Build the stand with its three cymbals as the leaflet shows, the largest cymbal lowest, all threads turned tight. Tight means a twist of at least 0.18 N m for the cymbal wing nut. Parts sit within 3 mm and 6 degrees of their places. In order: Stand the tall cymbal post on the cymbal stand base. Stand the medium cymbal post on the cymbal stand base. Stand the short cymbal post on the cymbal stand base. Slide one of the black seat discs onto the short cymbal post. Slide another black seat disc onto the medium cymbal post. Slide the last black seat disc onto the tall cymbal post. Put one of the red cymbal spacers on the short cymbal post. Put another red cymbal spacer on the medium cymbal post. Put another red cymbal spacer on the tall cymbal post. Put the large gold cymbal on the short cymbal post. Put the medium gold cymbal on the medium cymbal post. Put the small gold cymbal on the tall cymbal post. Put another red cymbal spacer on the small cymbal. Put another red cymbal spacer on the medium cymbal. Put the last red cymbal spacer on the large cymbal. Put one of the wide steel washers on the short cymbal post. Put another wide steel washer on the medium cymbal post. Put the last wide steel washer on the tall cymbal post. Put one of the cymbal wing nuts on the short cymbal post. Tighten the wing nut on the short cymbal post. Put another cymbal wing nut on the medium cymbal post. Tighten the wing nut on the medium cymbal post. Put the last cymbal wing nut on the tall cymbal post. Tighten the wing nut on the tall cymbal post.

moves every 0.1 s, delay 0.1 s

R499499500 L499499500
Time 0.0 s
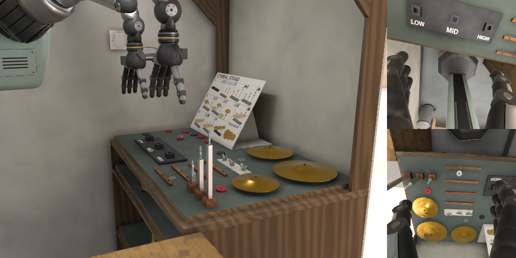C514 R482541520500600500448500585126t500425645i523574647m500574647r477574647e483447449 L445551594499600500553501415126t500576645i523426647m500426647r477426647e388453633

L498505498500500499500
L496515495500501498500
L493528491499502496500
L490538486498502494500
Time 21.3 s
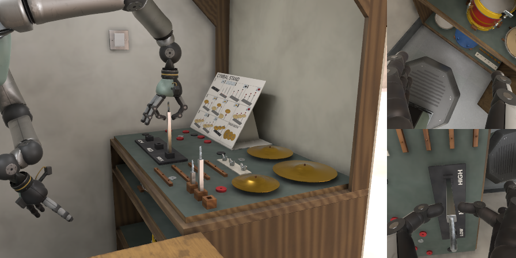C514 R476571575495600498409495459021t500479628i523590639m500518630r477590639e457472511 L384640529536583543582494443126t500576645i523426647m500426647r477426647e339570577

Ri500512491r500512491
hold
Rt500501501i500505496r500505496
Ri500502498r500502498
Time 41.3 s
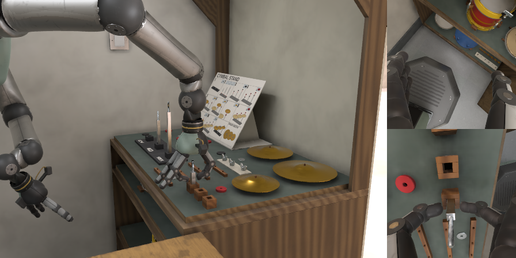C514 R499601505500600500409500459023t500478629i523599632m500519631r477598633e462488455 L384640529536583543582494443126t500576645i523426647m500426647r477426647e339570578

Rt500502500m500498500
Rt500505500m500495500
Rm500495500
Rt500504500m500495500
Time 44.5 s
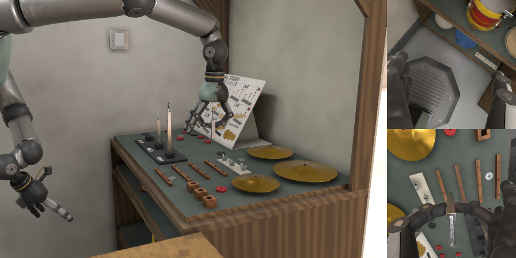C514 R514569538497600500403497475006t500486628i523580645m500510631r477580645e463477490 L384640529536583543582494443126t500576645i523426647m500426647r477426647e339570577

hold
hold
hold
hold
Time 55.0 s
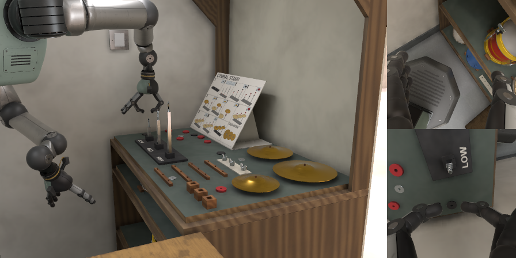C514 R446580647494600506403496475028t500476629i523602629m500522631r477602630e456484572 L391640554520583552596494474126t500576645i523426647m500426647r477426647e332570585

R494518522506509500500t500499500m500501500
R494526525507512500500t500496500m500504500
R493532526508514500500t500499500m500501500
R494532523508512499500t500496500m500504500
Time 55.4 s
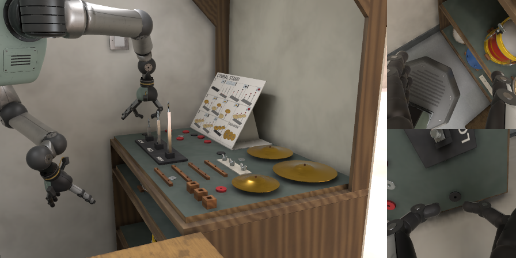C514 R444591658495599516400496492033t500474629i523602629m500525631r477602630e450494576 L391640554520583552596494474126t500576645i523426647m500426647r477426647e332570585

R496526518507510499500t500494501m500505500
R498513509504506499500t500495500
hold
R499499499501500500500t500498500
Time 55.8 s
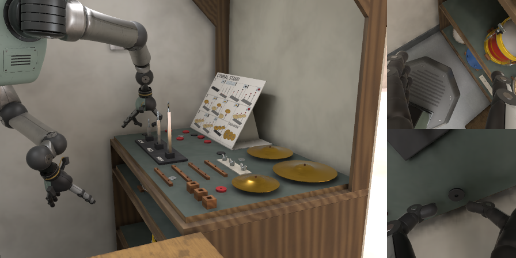C514 R443598663498598522400497502042t500470629i523602629m500529631r477602630e446500578 L390640554520583552596494474126t500576645i523426647m500426647r477426647e332570585

R499499499
R498501500
R495508504
R493516507
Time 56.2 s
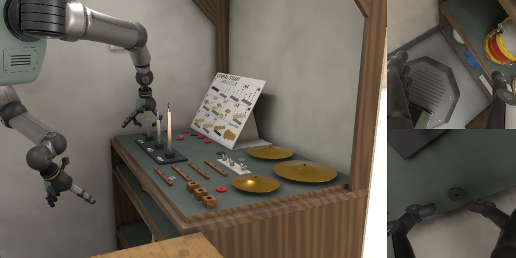C514 R442599664497597522400497501043t500468629i523602629m500530631r477602630e445501578 L391640554520583552596494474126t500576645i523426647m500426647r477426647e332570585

R493520508
R494518508
R496515504
R498511500
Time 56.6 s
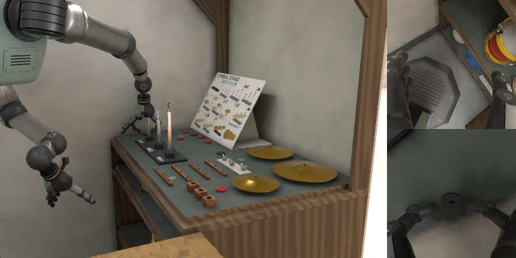C514 R440608668497597522400497501043t500468629i523602629m500530631r477602630e434508582 L390640554520583552596494474126t500576645i523426647m500426647r477426647e332570585

R499506499
hold
Rt500505501m500496500
Rt500506501m500495500
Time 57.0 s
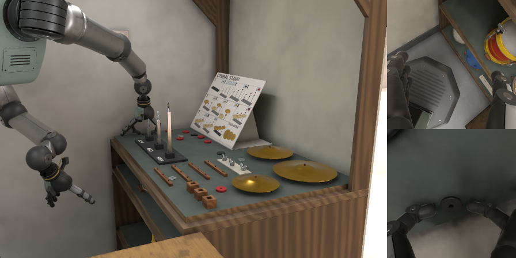C514 R440609668497597523400497501043t500469628i523603629m500530631r477602630e431510583 L390640554520583552596494474126t500576645i523426647m500426647r477426647e332570585

hold
Rm500495500
Rm500495500
Rt500503500m500495500
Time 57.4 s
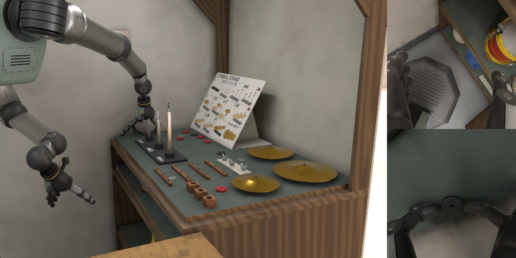C514 R440609668498597523400497502033t500473629i523603629m500524630r477602630e431510583 L391640554520583552596494474126t500576645i523426647m500426647r477426647e332570585

Rm500495500
Rt500503500m500495500
Rt500504500m500495500
Rt500499500m500499500
Rt500501500i500498502m500497499
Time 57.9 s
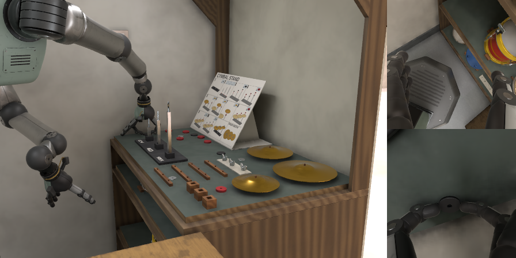C514 R440609668497597523400497501027t500474628i523603629m500519630r477602630e431510583 L390640554520583552596494474126t500576645i523426647m500426647r477426647e332570585

Rt500502500i500494505m500495498r500496503
Rt500503500m500496498r500493506
Rt500504499i500494505m500495498
Ri500494505r500494505
Rt500504499i500494505m500496499r500495504
hold
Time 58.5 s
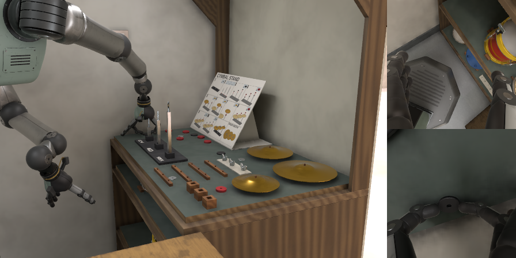C514 R440609668497597523400497501026t500474628i523601630m500518630r477594636e431510583 L390640554520583552596494474126t500576645i523426647m500426647r477426647e332570585

R498499498i500494505
R498494497
R501487495t500504499i500494505r500499501
R504480491t500504499i500494505m500495498
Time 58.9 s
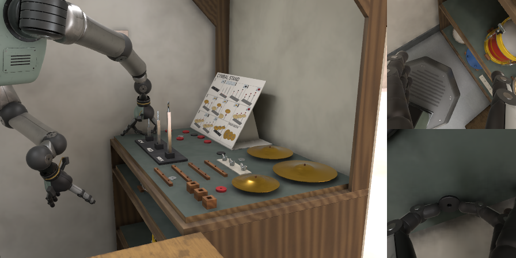C514 R440607668497597522400497501026t500475628i523597634m500518630r477592638e436507582 L390640554520583552596494474126t500576645i523426647m500426647r477426647e332570585

R505475485i500494504m500496499r500500499
R505472480t500503499i500498501r500502498
R506469474500499500500i500501499r500502498
R507467468500498500500i500499500r500498501e540473475
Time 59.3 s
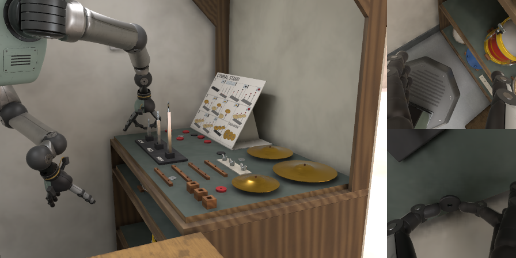C514 R442597661498597523400497501026t500475629i523592638m500519631r477592638e453498574 L391640554520583552596494474126t500576645i523426647m500426647r477426647e332570585

R508467464499496500500r500498501e537475470
R507468464499493501500r500498501e532478470
R508467464499489501500i500498501m500495497r500498501
R508468466500487501500t500503499i500497502m500494497r500497502
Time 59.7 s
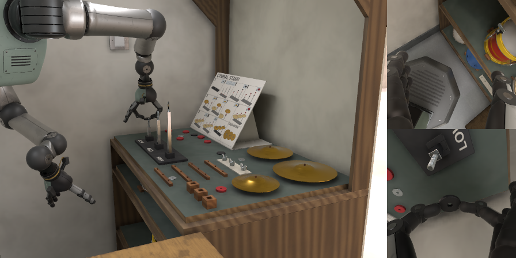C514 R446583646496597523400498493026t500475629i523590638m500519631r477590639e469488560 L391640554520583552596494474126t500576645i523426647m500426647r477426647e332570585

R506472469499488501500t500504499i500496503m500493497r500496503
R504478476499490500500i500495503r500495503
R502486486499493500500
R500494494m500495498
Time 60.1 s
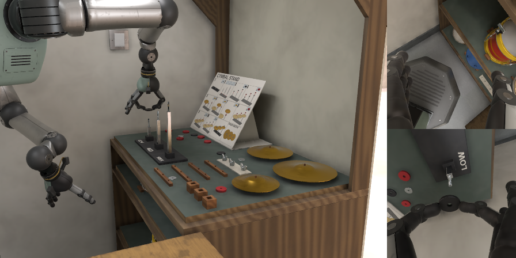C514 R449572634493597522403498477026t500475629i523585641m500518631r477585642e476481550 L391640554520583552596494474126t500576645i523426647m500426647r477426647e332570585

Rt500503499i500501499m500496499r500501499
Ri500504498r500504498
Ri500505497r500505497
R499503498r500504498
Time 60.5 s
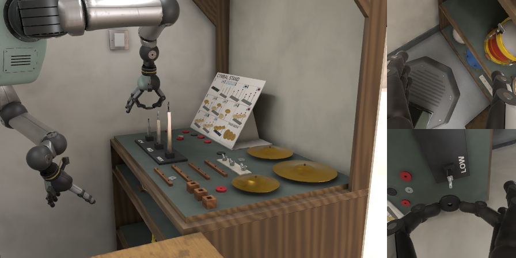C514 R450571633492597521403497476025t500475629i523587641m500519631r477586641e476481550 L391640554520583552596494474126t500576645i523426647m500426647r477426647e332570585

R498511495
R498516495
R498517497i500502499m500495498r500501499
R498513500
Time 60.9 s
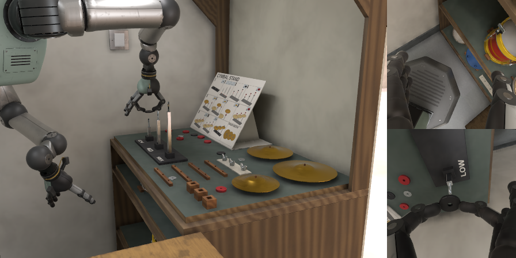C514 R449577632492598521403497476025t500475629i523589639m500519631r477589639e476485550 L391640554520583552596494474126t500576645i523426647m500426647r477426647e332570585

R497511502
R498506503
hold
hold
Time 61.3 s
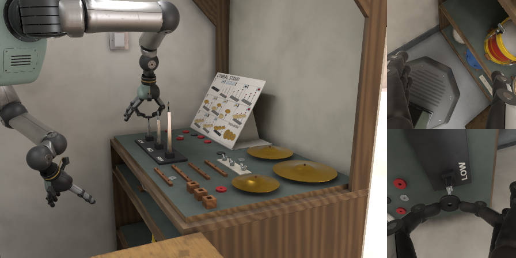C514 R449581633492598521403497476025t500475629i523591638m500519631r477590638e475487551 L391640554520583552596494474126t500576645i523426647m500426647r477426647e332570585

hold
R498500500
hold
R498501500
R498502501
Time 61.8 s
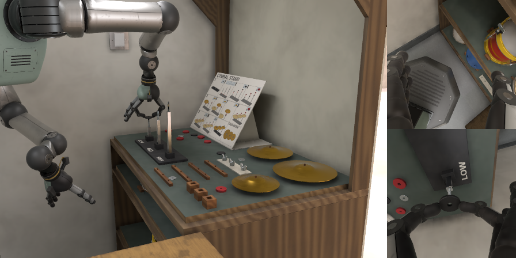C514 R449581633492597521403497476025t500475629i523591638m500519631r477590638e475487551 L391640554520583552596494474126t500576645i523426647m500426647r477426647e332570585

R498502501
R498501501
hold
hold
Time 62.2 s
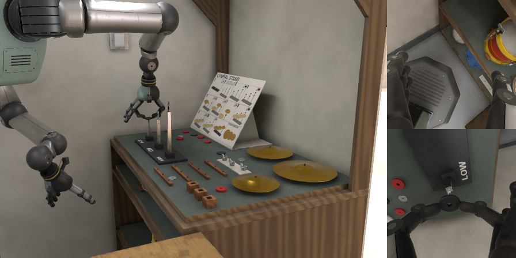C514 R449582633492598521403497476025t500475629i523591638m500519631r477590638e475488551 L391640554520583552596494474126t500576645i523426647m500426647r477426647e332570585

hold
R499503499
R499507499
R499511499
R499513499
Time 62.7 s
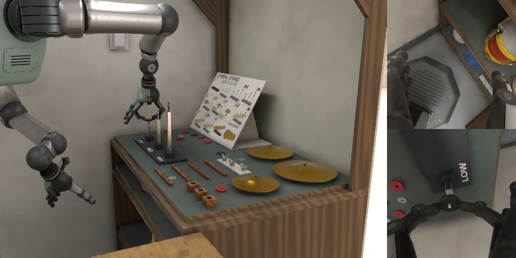C514 R449585633492597521403497476025t500475629i523591638m500519631r477590638e475489552 L391640554520583552596494474126t500576645i523426647m500426647r477426647e332570585

R499514499
R499513500t500502499m500497498e497505504
R498507500t500501500m500499500
R498502499t500499500m500501500
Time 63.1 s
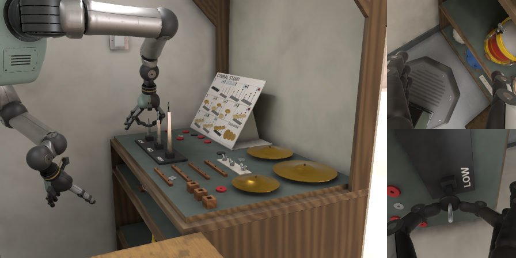C514 R449591633492598521403497476026t500475629i523591638m500519631r477590638e474491553 L391640554520583552596494474126t500576645i523426647m500426647r477426647e332570585

hold
Rt500498500m500502500
Rt500498500i500501500m500502500r500501500
Rt500496500i500505496m500506500r500506496
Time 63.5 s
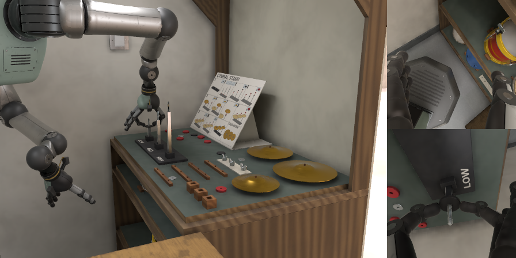C514 R449591633492597521403497476028t500474629i523592638m500520631r477591638e474491552 L391640554520583552596494474126t500576645i523426647m500426647r477426647e332570585

Rt500498500i500507494m500505499r500508494
Rt500499500i500508494r500508493
Rt500501500i500507495r500507495
Ri500504497
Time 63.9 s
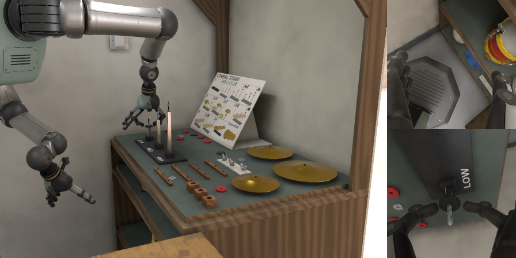C514 R449591633492597521403497476035t500472629i523601631m500525631r477600631e474491552 L391640554520583552596494474126t500576645i523426647m500426647r477426647e332570585

Ri500502498r500503498
hold
hold
R499485500i500503497
R499471499
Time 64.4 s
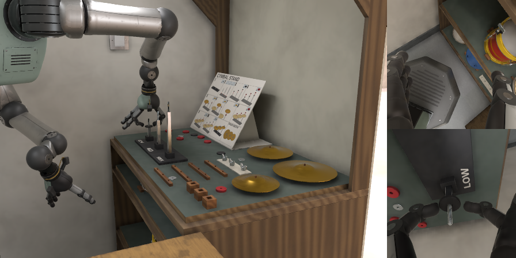C514 R449590633492598521403497476034t500473629i523600632m500525631r477603629e474490552 L391640554520583552596494474126t500576645i523426647m500426647r477426647e332570585

R497464496500498500500
R495463490499494500500t500499500m500501500
R493463481498489499500
R490468473497485498500m500501500
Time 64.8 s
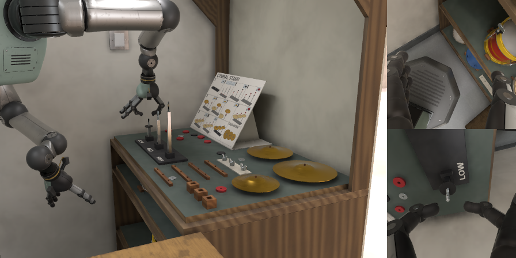C514 R448575630491598520405497470035t500473629i523600631m500525631r477603629e477482548 L391640554520583552596494474126t500576645i523426647m500426647r477426647e332570585

R490472472497485498500t500499500m500501500
R492478478497488499500e502482491
R494488488498493500500
R497496496
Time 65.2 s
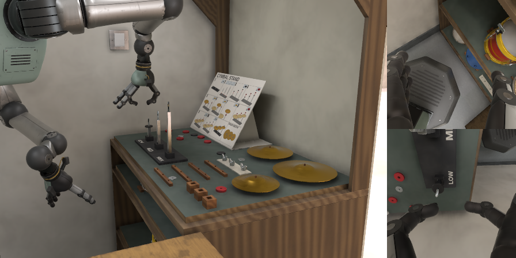C514 R445565619490598515412498452037t500472629i523600631m500526631r477603629e479475543 L391640554520583552596494474126t500576645i523426647m500426647r477426647e332570585

R499499499499500500500
hold
B501499501
B508495509
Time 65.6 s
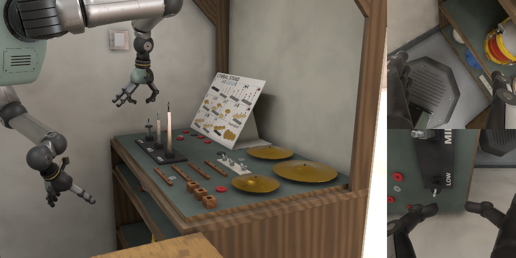C514 R445564619490599514413498451037t500472629i523600631m500527631r477603629e479474543 L391640554520583552596494474126t500576645i523426647m500426647r477426647e332570585

B520487524
B533478538
R503503503 B541474546
B541474545
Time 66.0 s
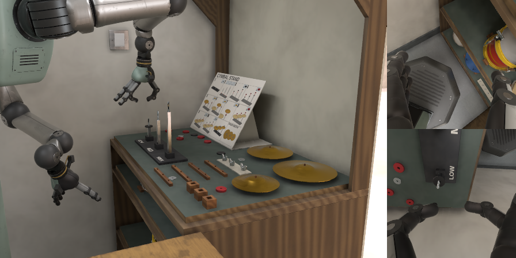C514 R446564631489599513417498444037t500472629i523600631m500527631r477603629e490475562 L398640562516583554598493482126t500576645i523426647m500426647r477426647e340570589

B532479536
R494496497 B520487523
hold
hold
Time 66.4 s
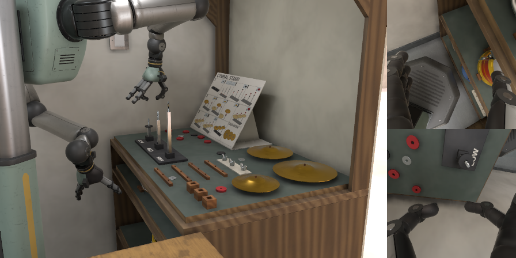C514 R452565647487599511422497437037t500472629i523600631m500527631r477603629e497474577 L410640573510583554599494491126t500576645i523426647m500426647r477426647e345571592

hold
hold
hold
hold
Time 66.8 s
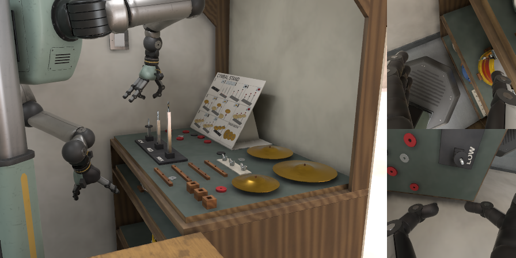C514 R450564645488599512422498437037t500472629i523600631m500527631r477603629e497475576 L408640572510583555599494491126t500576645i523426647m500426647r477426647e345570592

hold
hold
hold
hold
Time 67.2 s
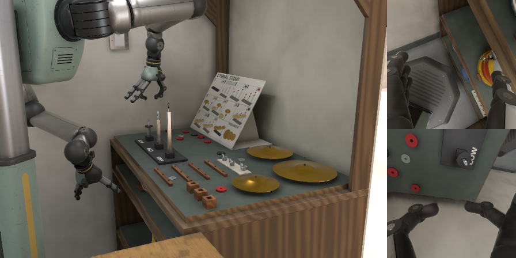C514 R450564645488599512422498437037t500472629i523600631m500527631r477603629e497475576 L408640572510583555599494491126t500576645i523426647m500426647r477426647e345570592

R499502500 L500502500
R499508500e499509501 L500508500e501508501
R499516500e499517501 L499516500e499518500
R499521499e500523501 L498521500e499522501
